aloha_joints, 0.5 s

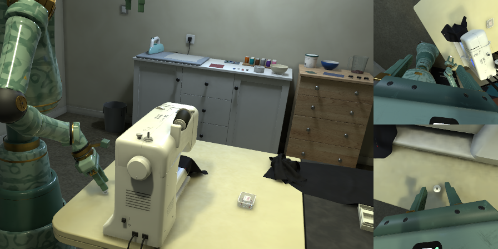R joints -27 39 -31 107 -4 -60 95, 219 -313 38, 47 -17 -86, -33 -95 1, 45. L joints 126 -5 -97 68 -93 115 -146, 405 -79 606, 0 0 -100, 0 -100 0, 110. Torso joints 469. Camera -127 -1390 679, 49 80 -34, 87 -49 8
[2.203, -0.086, -1.701, 1.190, -1.620, 2.000, -2.546, 1.00, -0.473, 0.685, -0.548, 1.875, -0.073, -1.049, 1.659, 0.41, 0.469]

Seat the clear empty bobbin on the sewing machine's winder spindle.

[2.200, -0.086, -1.701, 1.190, -1.621, 1.998, -2.544, 1.00, -0.447, 0.673, -0.559, 1.820, -0.085, -1.011, 1.654, 0.41, 0.470]
